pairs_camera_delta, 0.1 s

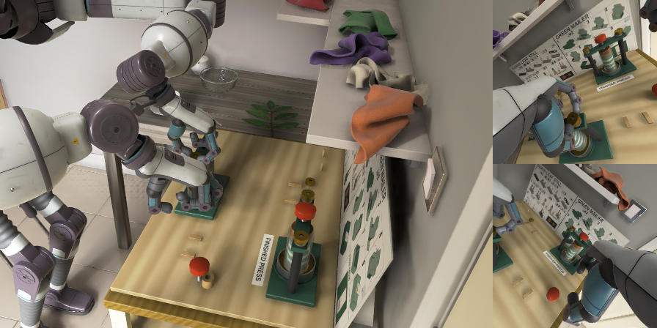R -123 97 899, -3 81 59, 99 -5 13, 29, tips 24 24 134, 25 92 135, 8 54 93. L -128 -15 1124, -4 80 60, -100 0 -6, 3, tips 11 -40 133, 40 -73 135, 9 -55 87. Base. Camera 841, 6 -81 -58

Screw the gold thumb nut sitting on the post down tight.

R: position x=+0 y=+0 z=+0 thumb thumb_x=+0 thumb_y=+0 thumb_z=+0 index index_x=+0 index_y=+0 index_z=+0 middle middle_x=+0 middle_y=+0 middle_z=+0 | L: position x=+1 y=+1 z=+1 rotation rx=+0.0 ry=-0.1 rz=+0.2 grip=+4 thumb thumb_x=-3 thumb_y=+3 thumb_z=+0 index index_x=+2 index_y=-4 index_z=+0 middle middle_x=+0 middle_y=+0 middle_z=-1 | base forward=+0 left=+0 turn_left=+0.0
